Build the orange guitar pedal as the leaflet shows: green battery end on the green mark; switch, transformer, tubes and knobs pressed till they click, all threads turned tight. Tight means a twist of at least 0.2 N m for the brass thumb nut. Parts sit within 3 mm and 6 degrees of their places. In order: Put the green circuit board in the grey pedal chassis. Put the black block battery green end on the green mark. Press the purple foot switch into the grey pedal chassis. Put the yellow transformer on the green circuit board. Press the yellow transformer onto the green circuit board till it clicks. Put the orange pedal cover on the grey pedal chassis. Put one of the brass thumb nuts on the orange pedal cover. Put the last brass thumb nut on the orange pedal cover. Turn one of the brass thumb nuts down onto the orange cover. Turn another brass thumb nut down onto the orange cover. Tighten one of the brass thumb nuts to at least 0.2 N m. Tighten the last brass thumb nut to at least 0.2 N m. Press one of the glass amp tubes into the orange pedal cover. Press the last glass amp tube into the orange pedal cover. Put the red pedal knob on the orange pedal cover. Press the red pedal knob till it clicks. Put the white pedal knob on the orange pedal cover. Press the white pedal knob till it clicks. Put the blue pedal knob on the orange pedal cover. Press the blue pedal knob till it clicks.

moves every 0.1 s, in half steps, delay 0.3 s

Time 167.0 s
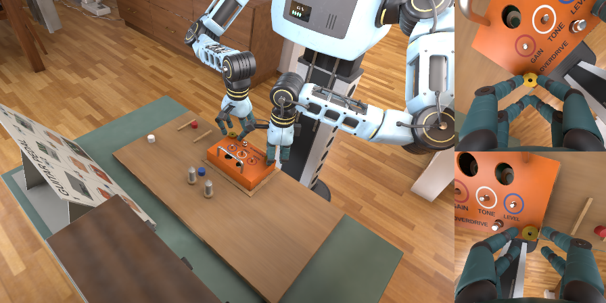C545 R513645419502600502413501550035t518474631i519526631m481526631r481474631e483604487 L541644391505600499512500599017t519516630i519483630m481495630r481505630e610593365

hold
hold
L500498497500516500500i500533481
L499498496500532500500
Rt500496500 L498498494500544500500
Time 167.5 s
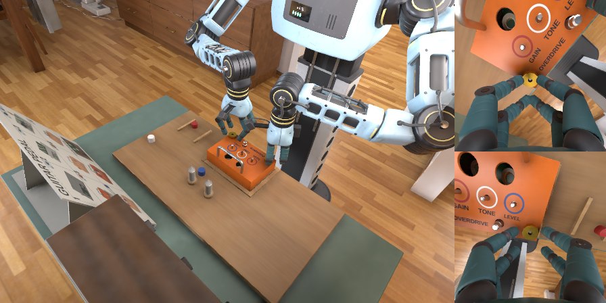C545 R513645419502600502413501550034t518475632i519526631m481526631r481474631e483604487 L541644391505600499517500598017t519516630i519483630m481495630r481505630e609592364

L498498494501548502500
L498498494501548502500
L498498494501550502500
L496498495500550500500
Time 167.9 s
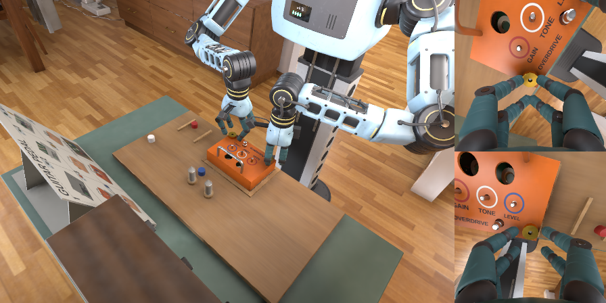C545 R513645419502600502413501550034t519475632i519526631m481526631r481474631e483604488 L540644390505600498530500595017t519516630i519483630m481495630r481505630e609591364

L496498495500548500500
L498498497500534500500
hold
hold
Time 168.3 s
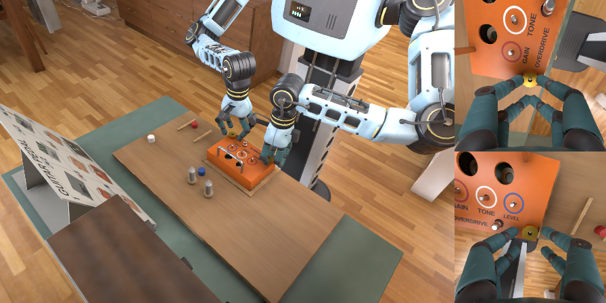C545 R513645419502600502413501550035t518474631i519526631m481526631r481474631e483604487 L540644389504600498555500584017t519516630i519483630m481495630r481505630e609590363

hold
hold
hold
L499498498500514500500
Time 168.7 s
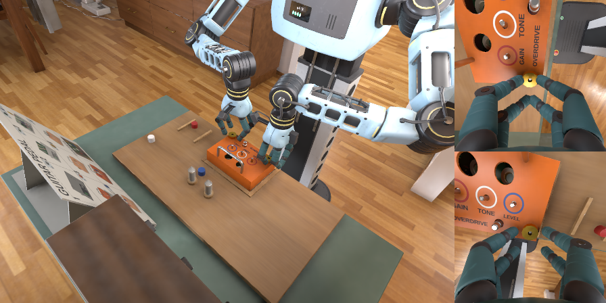C545 R513645419502600502413501550035t518474631i519526631m481526631r481474631e483604487 L539644388503600497566500575017t519516630i519483630m481495630r481505630e609589362

L496498498500528500500
Rt501497501 L496498498500538500500
L495498497500542500500
L495498497500544500500t499479490i501533480
R501506502 L495498497500544500500
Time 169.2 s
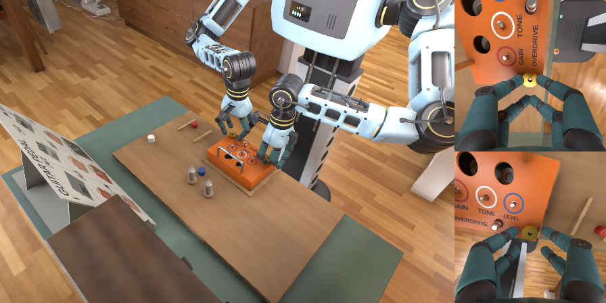C545 R513645419502600502413501550035t518474631i519526631m481526631r481474631e483604487 L539644388503600497570500571017t520516630i519483630m481495630r481505630e608588362

Rt500497501 L496498498501544502500i501533480
L496498498501542502500i501533480e495484491
L497498500500532500500i501533480
Li501533480
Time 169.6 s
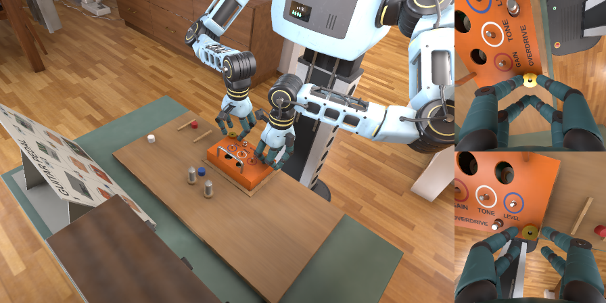C545 R513645419502600502413501550035t519474631i519526631m481526631r481474631e483604487 L538644388503600496585500553017t520516630i519483630m481495630r481505630e608587361

Li502533480
Li502534480
Li502534480
Lt498479491i502534480
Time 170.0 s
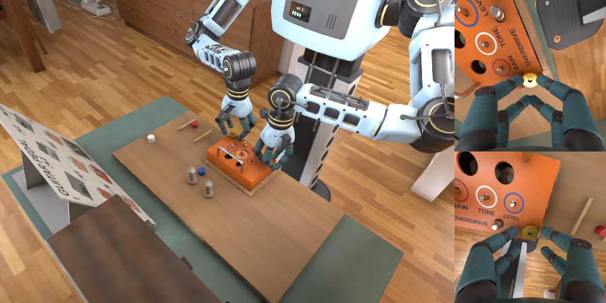C545 R513645419502600502413501550035t519474631i519526631m481526631r481474631e483604487 L538644387502600496593500537017t520516630i519483630m481495630r481505630e607585360

Lt499484494i502526487m500524485r500476485
Rt500497501 Lt500494498i501510497m500509496r500491496
Lt500501500i500499500m500499500r500501500
Lt500503500i500497500m500497500r500503500
Lt500505500i500496500m500495500r500505500
L500500500t499511500i500490500m500483500r500517500
Lt499508500i500490500m500483500
Lt499502500i500496500m500487500r500513500
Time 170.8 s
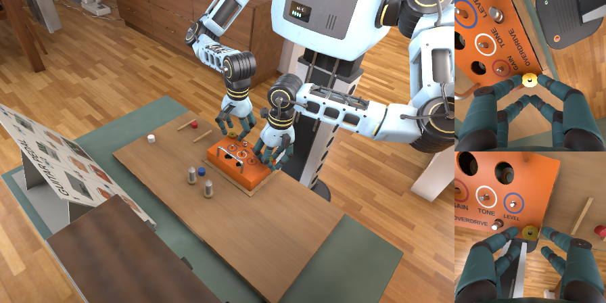C545 R513645419502600502413501550035t519474631i519526631m481526631r481474631e483604487 L538644387502600496593500536022t520518630i519480631m481493631r481507631e607585360

Li500502500
Lt500499501i500503500
hold
hold
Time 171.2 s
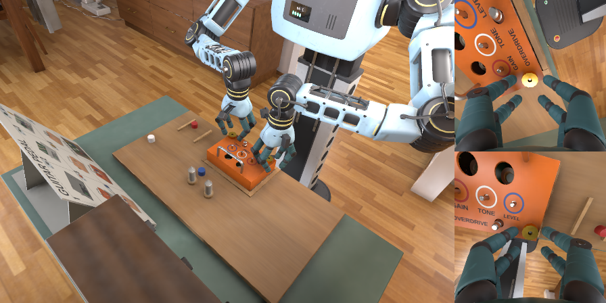C545 R513645419502600502413501550035t519474631i519526631m481526631r481474631e483604487 L538644387502600496594500535039t519527630i519472631m481479631r481521631e607585360

hold
R501484502t499497501 L503480495501508502500
R498460501503496500500t500499501 L505462483503518500500t500498500i500501500m500501500r500499500
R488432491501478502500t500507498i500491498m500491498r500510498e469464471 L509458463506540501500t500499500m500501500r500500501
R477418480498456501500t500517494i500478493m500478493r500523492e446434461 L515466445506560501500m500501500r500500501
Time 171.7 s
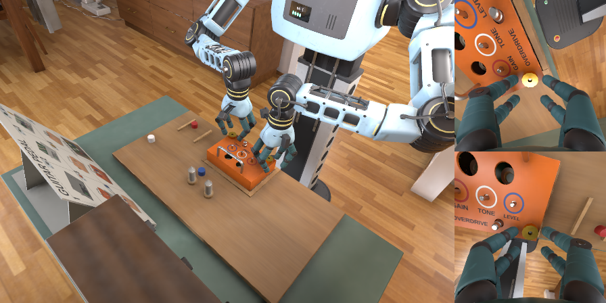C545 R513645419502600502413501550035t519474631i519526631m481526631r481474631e483604487 L538644387502600496594500535036t519526631i519474631m481475631r481525631e607585360

R463428468498436501500t500502500i500499501m500499501r500501501e431410455 L519478434508572501500m500499500r500501500
R455448462500422500500r500493502e430398459 L518488432507572499500m500499500r500500499
R448468457500414500500e443404463 L514494443506558501500
R443482453497410500500i500505501r500495501e461424470 L511496459504544499500
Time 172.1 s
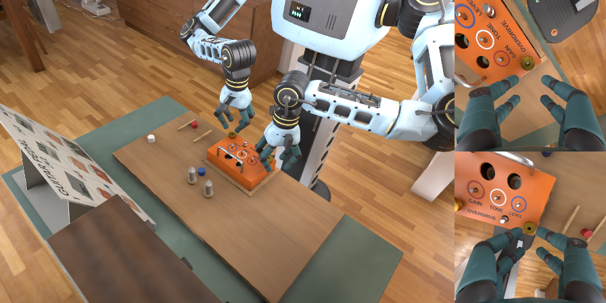C545 R510635417501600503407500537013t518484628i519513628m481513628r481487628e480600484 L539638381500600498599500513034t519525631i519475631m481475631r481525632e610581358

R443490450497408500500 L506498478
R444494448497408500500 L504498489500514500500
R445496446497408500500
R447498445496408498500 L500500500500502500500
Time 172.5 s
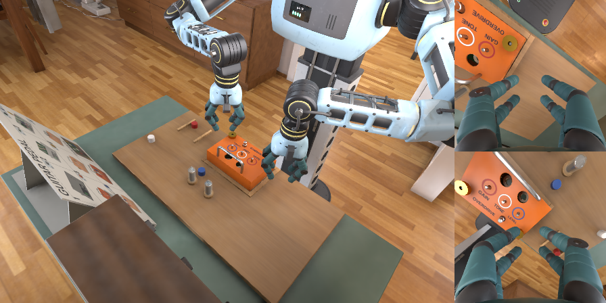C545 R502630410500600503400500490029t518477631i519522631m481522631r481478631e470585477 L541637372500600502598500481034t519525631i519475631m481475631r481525631e616576356

R446500444496408498500 L501500502
R449500441496406498500
R450500440496406498500
R452500439496406498500
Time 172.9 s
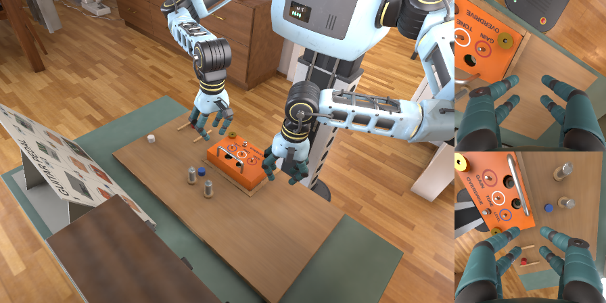C545 R495630402500600502414501448029t518477631i519523631m481523631r481477631e469580473 L542637371500600502597500477034t519525631i519475631m481475631r481525631e616576356

R452502439496408498500
R455504439497410500500
R460510442497416500500
R468516449497424500500
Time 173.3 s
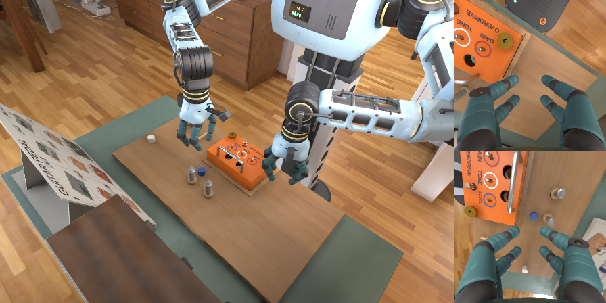C545 R486630392501600501451501413030t518477631i519523631m481523631r481477631e471576467 L542637371500600502597500478034t519525631i519475631m481475631r481525631e616576356

R477524464497444500500
R486530478497464500500
R494526489
hold
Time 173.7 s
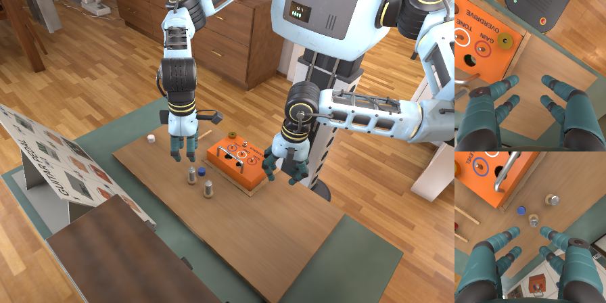C545 R479632381502600501501501400030t518477631i519523631m481523631r481477631e475573458 L542637371500600502597500478034t519525631i519475631m481475631r481525631e616576356

hold
hold
hold
hold
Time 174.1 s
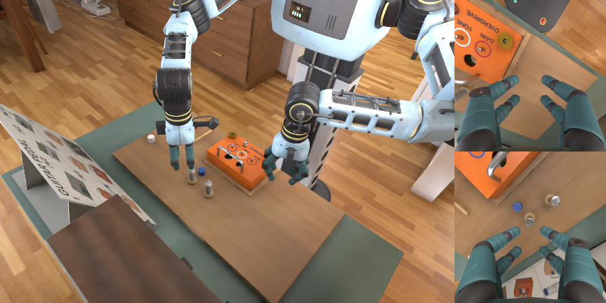C545 R478636379502600500512500401030t518477631i519523631m481523631r481477631e478573455 L542637371500600502597500478034t519525631i519475631m481475631r481525631e616576356

hold
hold
L500498503
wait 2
R501522504 L500500503
R502546506
R502558506
R501554504
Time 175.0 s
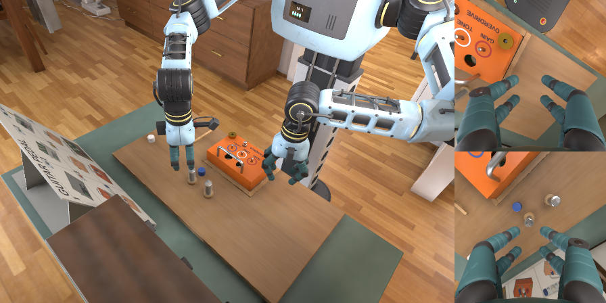C545 R478636379502600500512500401030t518477631i519523631m481523631r481477631e478573455 L542637371500600502597500478034t519525631i519475631m481475631r481525631e616576356

R500538503
R500520503
hold
Rt500506500i500495500m500494500r500505500
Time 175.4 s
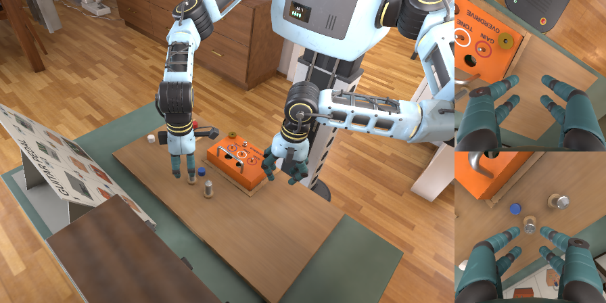C545 R478644379502600500512500401030t518477631i519523631m481523631r481477631e480577455 L541638371500600502597500478034t519525631i519475631m481475631r481525631e616576356

hold
Rt500506500i500495500m500494500r500505500
Rt500506500i500495500m500494500r500505500
Rt500506500i500495500m500494500r500505500
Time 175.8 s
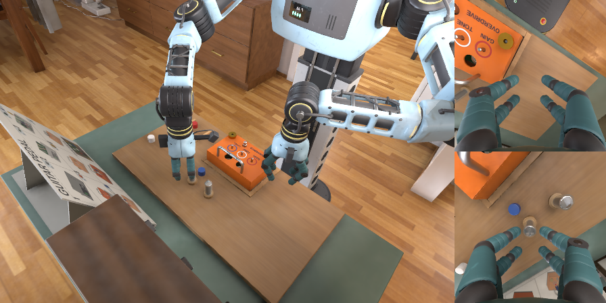C545 R478646379502600500512500401024t518480631i519521631m481520631r481479631e481578455 L541638371500600502597500478034t519525631i519475631m481475631r481525631e616576356

Rt500500499i500500499m500494500r500505500
Ri500500499m500494500r500505500
Rm500494500r500505500
Rm500494500r500505500
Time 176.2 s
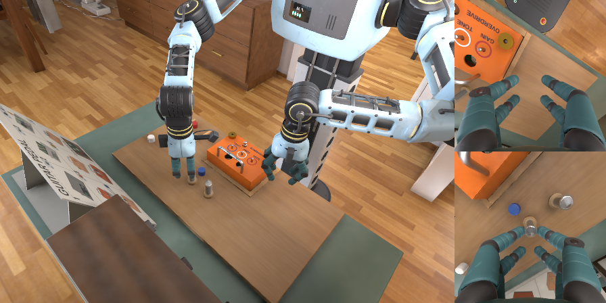C545 R478646379502600500512500401017t518485632i519518632m481513631r481485631e481578455 L541638371500600502597500478034t519525631i519475631m481475631r481525631e616576356

Rm500495500r500505500
Rr500505500
Rt500503499i500495498m500494497r500505498
Rt500511496i500483494m500483491r500516492
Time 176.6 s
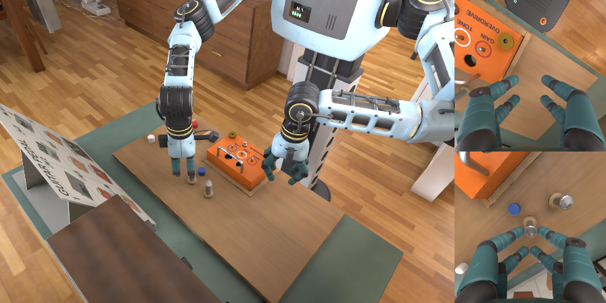C545 R478646379502600500512500401019t518483631i519519631m481507631r481491631e481578455 L541638371500600502597500478034t519525631i519475631m481475631r481525631e616576356

Rt500518492i500473487m500473482r500525483
Rt500519491i500471485m500471480r500528481
Rt500519491i500471485m500471480r500528481
hold
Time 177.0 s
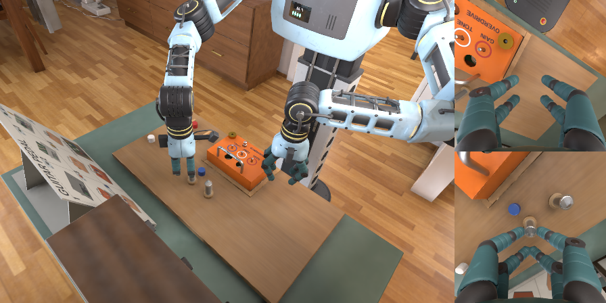C545 R478646379502600500512500401015t518485630i519516630m481504631r481493631e481578455 L541638371500600502597500478034t519525631i519475631m481475631r481525631e616576356

hold
R500474503
R500450503
R500424503
R502412503
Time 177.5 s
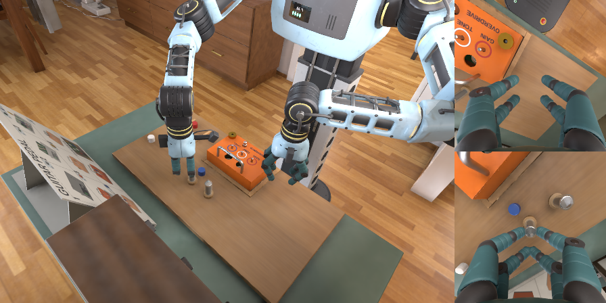C545 R478646379502600500512500401014t518486630i519516630m481504631r481494630e481578455 L541638371500600502597500478034t519525631i519475631m481475631r481525631e616576356

R502402503
R508402507500494500500e481460502
R535416518500474500500e477464510
R567436534499448498500e476480519
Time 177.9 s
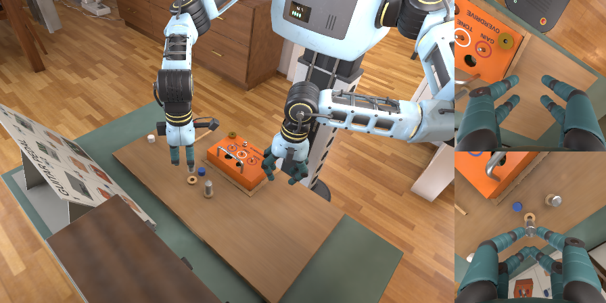C545 R478635379502600500512499401014t518486630i519516630m481504631r481494630e478574456 L541638371500600502597500478034t519525631i519475631m481475631r481525631e616576356

R595462547499428498500
R610484553498416497500
R613508554499416496500
R604526548499424496500
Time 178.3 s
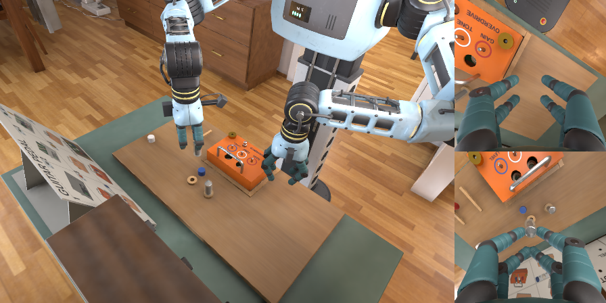C545 R484622382502600499529498404014t518486630i519516630m481504631r481494630e474569458 L541638371500600502597500478034t519525631i519475631m481475631r481525631e616576356

R574548536500446497500
R543562522500468497500
R520566512
R508558507
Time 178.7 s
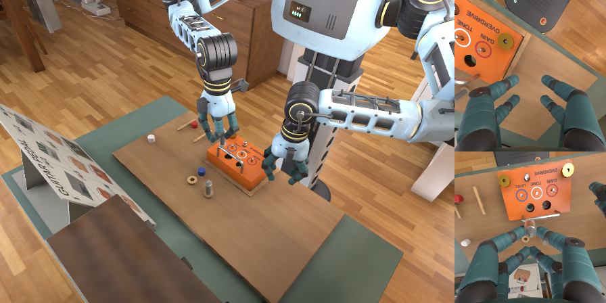C545 R501623390503600499566497425014t518486630i519516630m481504631r481494630e472571462 L542638371500600502597500478034t519525631i519475631m481475631r481525631e616576356

R502540503
hold
hold
hold
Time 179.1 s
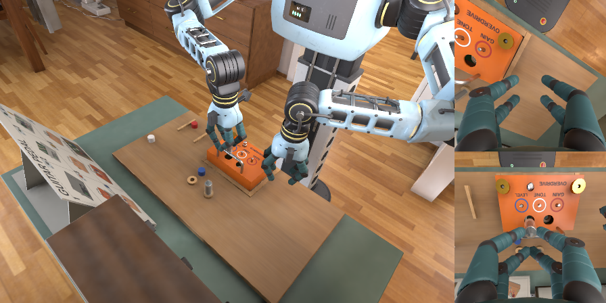C545 R504632391504600500573497432014t518486630i519516630m481504631r481494630e473576463 L541638371500600502597500478034t519525631i519475631m481475631r481525631e616576356

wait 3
R501500504499500498500
R501502504
R500506503
R500510503
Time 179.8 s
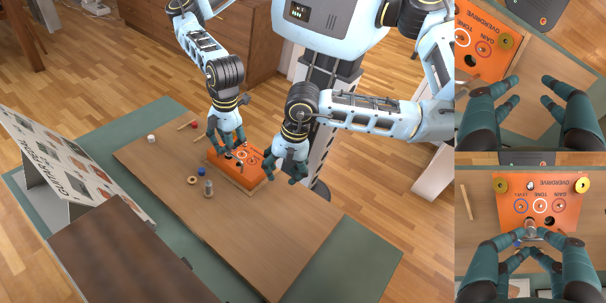C545 R504635391505600500573496432014t518486630i519516630m481504631r481494630e474577463 L541638371500600502597500478034t519525631i519475631m481475631r481525631e616576356

R501512502
R501514502
R501514502
R500514503
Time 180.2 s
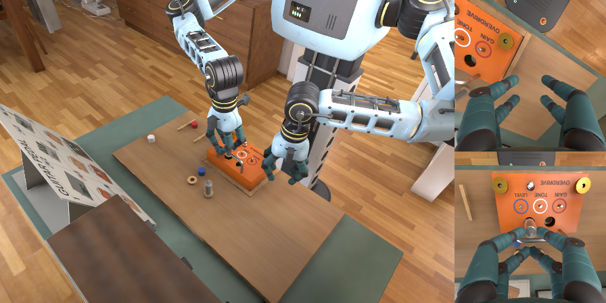C545 R504636392505600499573496432014t518486630i519516630m481504631r481494630e474578464 L541638371500600502597500478034t519525631i519475631m481475631r481525631e616576356

R500514503
R500514503
R501514502
R501514502
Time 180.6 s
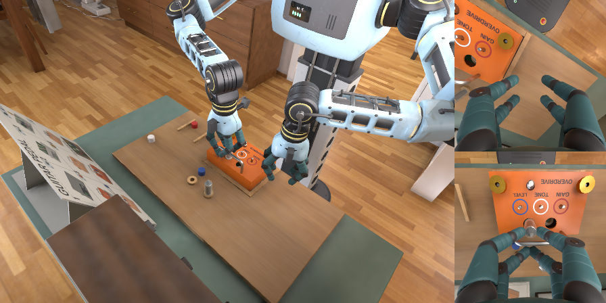C545 R504638392505600499573496432014t518486630i519516630m481504631r481494630e474579464 L541638371500600502597500478034t519525631i519475631m481475631r481525631e616576356

R501514502
R501512502
hold
R500502503
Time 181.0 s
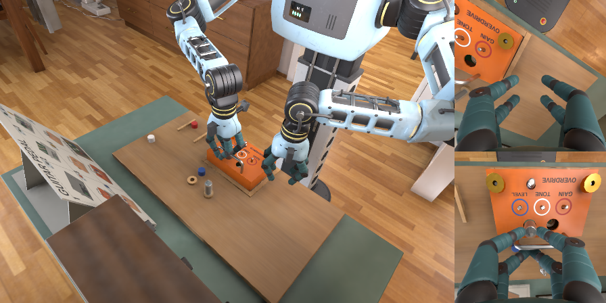C545 R504641392505600499573496432014t518486630i519516630m481504631r481494630e475580464 L541638371500600502597500478034t519525631i519475631m481475631r481525631e616576356

hold
hold
R500504503
R501508502
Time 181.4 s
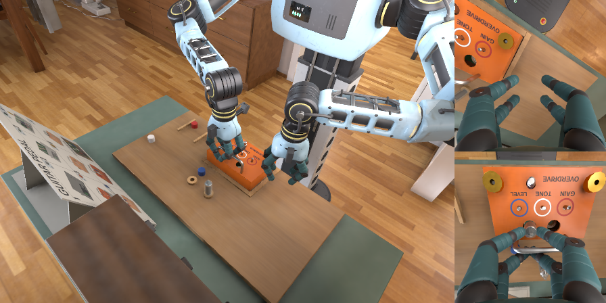C545 R504642392505600499573496432014t518486630i519516630m481504631r481494630e475580464 L541638371500600502597500478034t519525631i519475631m481475631r481525631e616576356

R501512502
R501514502
R501516502e500500500
R500516503
R500516503498500501500t500517493i500470484
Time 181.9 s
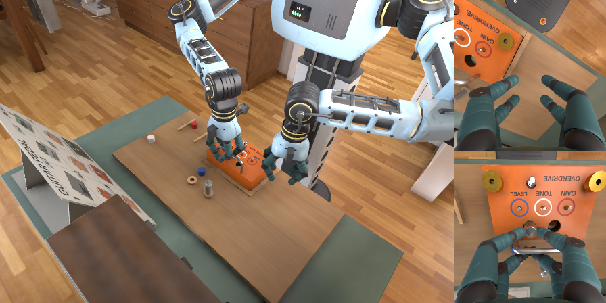C545 R504643392505600499573495432014t518486629i519516630m481504631r481494630e475581464 L542637371500600502597500478034t519525631i519475631m481475631r481525631e616576356

hold
R502510503t500518492i500471485
R502504503
R501502502
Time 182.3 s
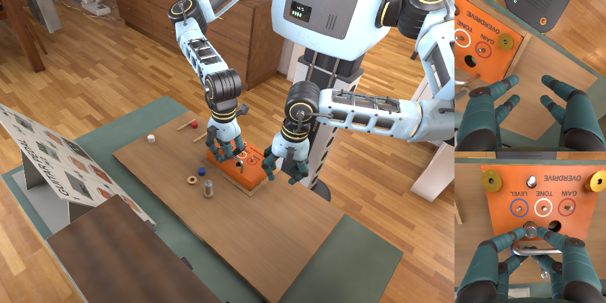C545 R504643391506600499573495432014t518486629i519516630m481504631r481494630e475580463 L542637371500600502597500478034t519525631i519475631m481475631r481525631e616576356

R501498502
hold
hold
hold
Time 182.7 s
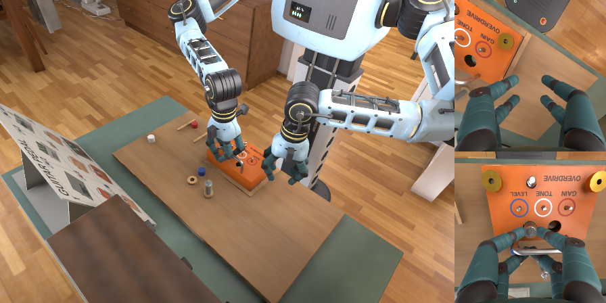C545 R504643391505600499573495432014t518486629i519516630m481504631r481494630e475580463 L541638371500600502597500478034t519525631i519475631m481475631r481525631e616576356

Rt500510496i500484494m500484491r500515492
Rt500501500i500501500m500499500r500499500
Rt500498500i500502500m500502500r500498500
Rt500496500i500504500m500504500r500497500
Rt500494500i500505500m500511500r500490500
Rt500493501i500505500m500513500r500489500
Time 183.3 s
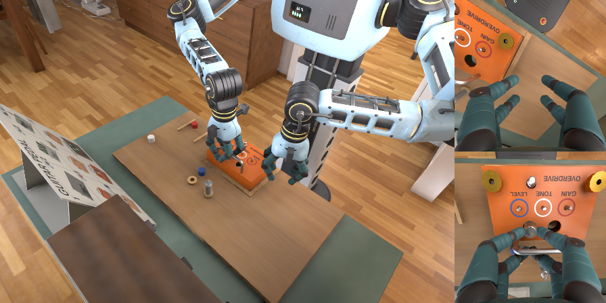C545 R504643392505600499573495432015t518485630i519517630m481505631r481493631e475580464 L541637371500600502597500478034t519525631i519475631m481475631r481525631e616576356

Rt500497501i500501500m500511500
Rt500501501i500498501
hold
hold
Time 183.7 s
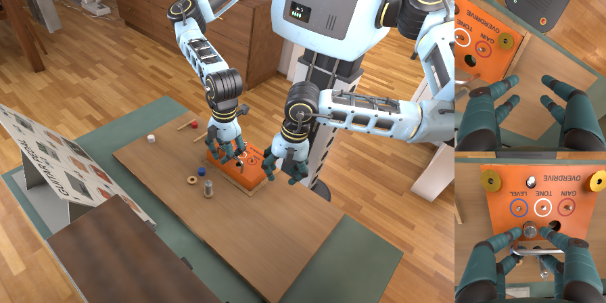C545 R505643391505600499573495432027t518479630i519522630m481514631r481485631e475580464 L541638371500600502597500478034t519525631i519475631m481475631r481525631e616576356

hold
hold
Re507514502
Re519538508
Re531560511
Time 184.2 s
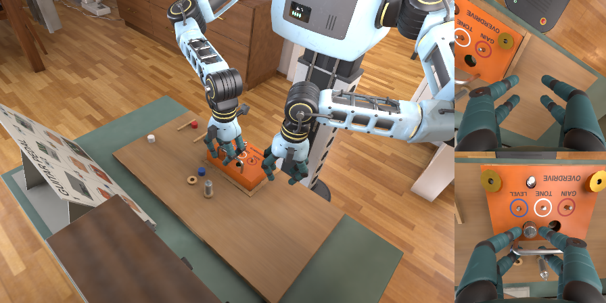C545 R505643391505600499573495432024t518479631i519520631m481520631r481480631e475580464 L541638371500600502597500478034t519525631i519475631m481475631r481525631e616576356

Re543570512
Re551574513
Re554568511
hold
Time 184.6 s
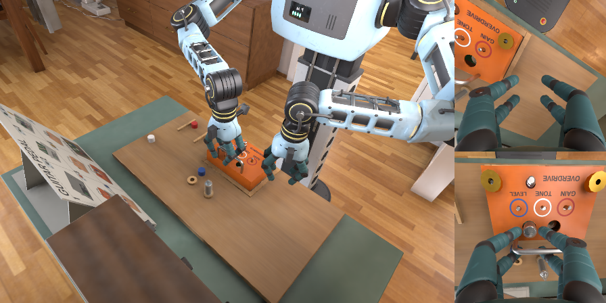C545 R505643391505600499573495432024t518480631i519520631m481520631r481480631e477585465 L541637371500600502597500478034t519525631i519475631m481475631r481525631e616576356

hold
hold
hold
hold
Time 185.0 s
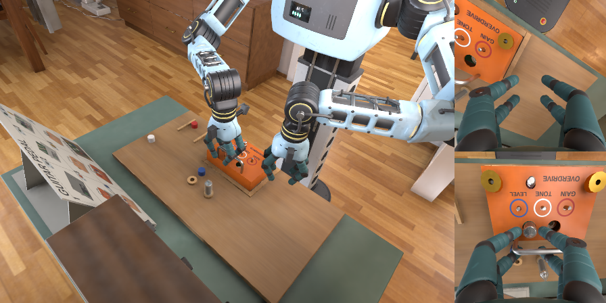C545 R505643391506600499573495432024t518480631i519520631m481520631r481480631e484595467 L542638371500600502597500478034t519525631i519475631m481475631r481525631e616576356

R500476503 L494478502
R499452506500502500500t500496500i500504500m500504500r500496501 L480460500t500499500
R494432518505516496500 L442454494t500493498i500509498m500509498r500492498
R487426533508532491500r500496500e473480508 L402462488t500498500i500502500m500502500r500498501
R478442553512554486500e457476529 L369474486t500492498i500511497m500512497r500489498
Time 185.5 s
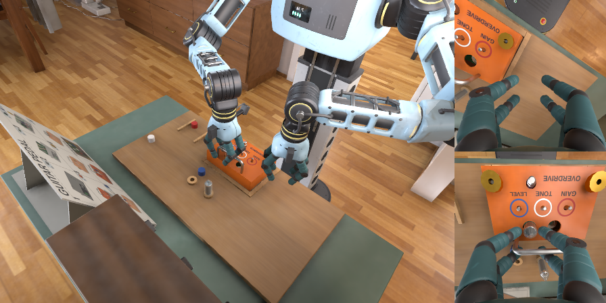C545 R505642391505600499573495432024t518480631i519520631m481520631r481480631e485596467 L541637371500600502597500478034t519525631i519475631m481475631r481525631e616576356

R469464567515572480500e444472552 L352486484t500502501i500498501m500498501r500502501
R465482578516584475500e438472574 L345494484
R463490582515588470500e446484590 L347498483
R461494586511590469500 L358506484
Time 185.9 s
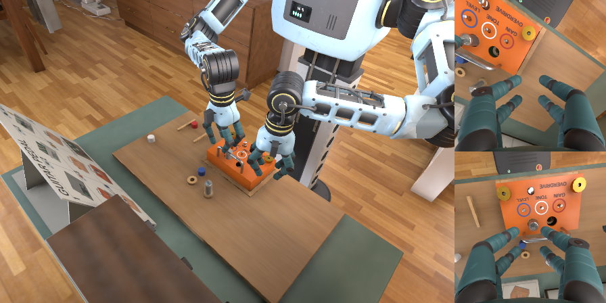C545 R503632395508600501563495422032t518476631i519524631m481524631r481476631e481593468 L529631369501600502597500478024t519520630i519480630m481480630r481520630e604575356

R459494588508592468500 L378516487
R457496587504592466500 L417528491
R457496587500592467500 L452532494
R455496589497590467500 L480526498
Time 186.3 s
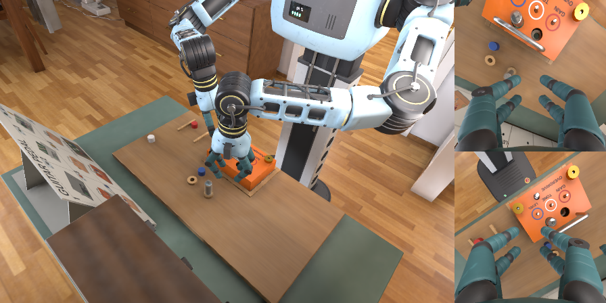C545 R497630408523597500520496402032t518476631i519524631m481524631r481476631e472591482 L504631366502600503597499478028t519522631i519478631m481478631r481523631e580574363

R456496590494590469500e514482667
R455500591489590470500e523460672
R456506590486586475500e528436669
R464526574487570480500
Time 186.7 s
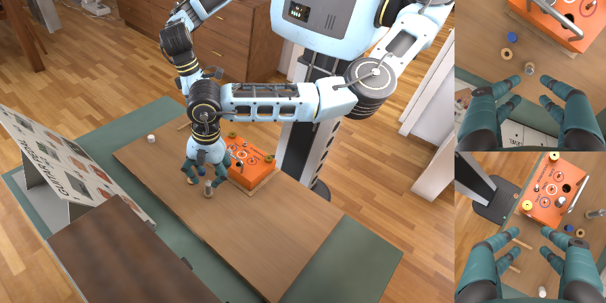C545 R490629421537592485469497405032t518476631i519524631m481524631r481476631e470592505 L493635364501600503597499478029t519522631i519478631m481477631r481523631e569573371

R475548553490550487500 L503500500
R487564528494528492500
R494570512498514497500
R499564506
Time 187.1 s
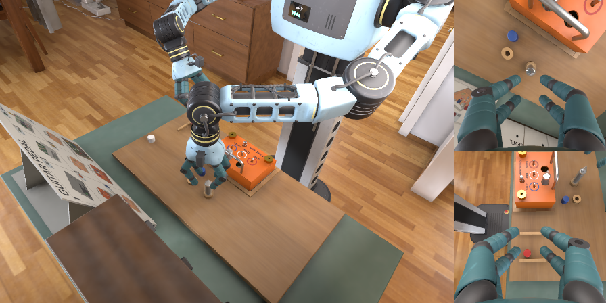C545 R483630434537584461429499430032t518476631i519524631m481524631r481476631e474584531 L493636365501600502597500478029t519522631i519478631m481477631r481523631e569573371

R502556503
R504536502
hold
hold
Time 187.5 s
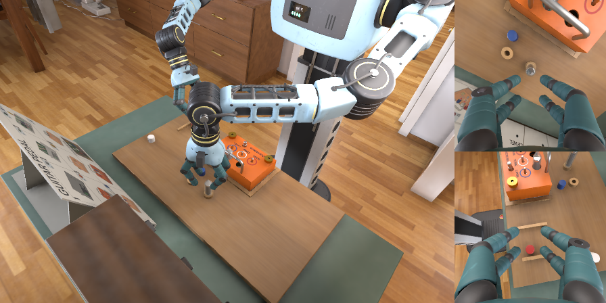C545 R481641437535582454421500439032t518476631i519524631m481524631r481476631e477583537 L493636364501600502597500478029t519522631i519478631m481477631r481523631e569574371

hold
R503500500
hold
hold
